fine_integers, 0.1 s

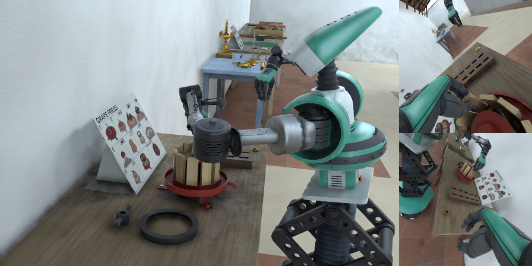R 408 -564 211, 0 -1 -100, 26 97 -1, 28, tips 15 26 125, 23 69 125, 6 68 125, -10 40 66, -21 39 60. L 470 43 174, 1 -2 -100, -20 98 -2, 7, tips 16 -39 125, 21 -62 126, 4 -61 126, -10 -40 67, -22 -39 60. Base. Camera -129 1407 697, 38 -87 -32, -91 -42 4
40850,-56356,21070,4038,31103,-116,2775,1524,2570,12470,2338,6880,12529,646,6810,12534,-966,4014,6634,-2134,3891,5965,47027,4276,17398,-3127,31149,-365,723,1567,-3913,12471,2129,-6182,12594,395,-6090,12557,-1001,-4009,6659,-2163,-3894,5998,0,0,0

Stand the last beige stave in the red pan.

40851,-56372,21058,4038,31104,-117,2788,1545,2603,12470,2314,6919,12542,648,6806,12537,-972,4090,6590,-2095,3887,5895,47033,4452,16963,-2993,31165,-500,0,1516,-5164,12052,2117,-5547,12418,429,-5547,12343,-997,-4093,6620,-2142,-3895,6003,-1,-3,-5
